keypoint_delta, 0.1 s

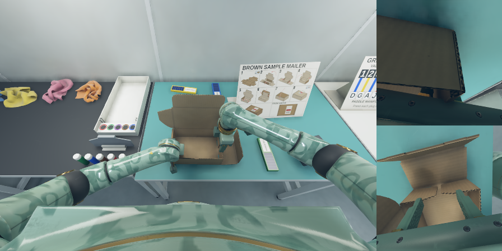R 152 582 313, 1 100 2, -1 2 -100, 67. L -78 643 318, -5 87 50, -100 -7 4, 17. Base. Head 0 55. Camera 667, 0 82 58, 100 0 0

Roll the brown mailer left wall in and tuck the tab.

R501508501499501502499500493 L503516499488495505497498507 E500500
